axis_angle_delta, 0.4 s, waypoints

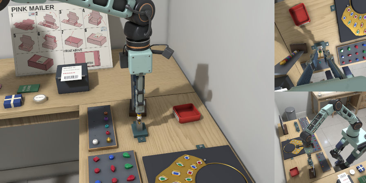R 597 58 109, -1 -1 -100, -11 -99 1, 22. Base. Camera 404 -637 594, 22 82 -52, 96 -27 -2

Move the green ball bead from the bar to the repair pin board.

position: 0.0 0.0 0.0; gripper: 0.6
base: 0.0 0.0 0.0
